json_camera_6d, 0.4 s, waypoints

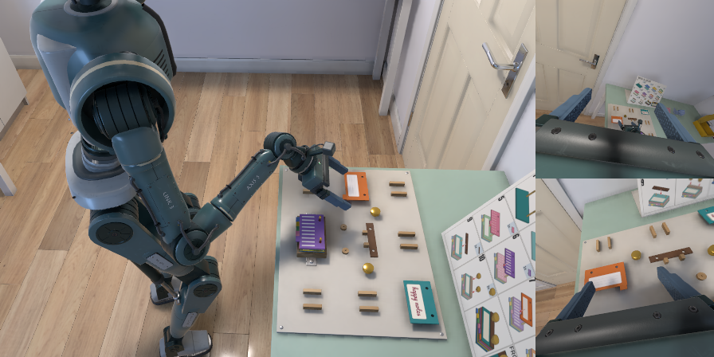R 189 21 1142, 77 46 44, -6 73 -68, 108. L 15 -543 991, 87 49 1, -28 50 -82, 110. Base. Camera 915, -1 -68 -73
{"right": {"position": [0.189, 0.021, 1.142], "rotation": [0.633, -0.499, -0.592, -0.057, 0.733, -0.678], "gripper": 0.108}, "left": {"position": [0.015, -0.543, 0.991], "rotation": [0.410, -0.713, -0.568, -0.276, 0.497, -0.823], "gripper": 0.110}, "base": [0.000, 0.000, 0.000]}

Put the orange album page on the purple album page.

{"right": {"position": [0.225, -0.010, 1.183], "rotation": [0.638, -0.497, -0.588, -0.055, 0.733, -0.678], "gripper": 0.108}, "left": {"position": [0.015, -0.542, 0.992], "rotation": [0.410, -0.713, -0.568, -0.277, 0.496, -0.823], "gripper": 0.110}, "base": [0.000, 0.000, 0.000]}
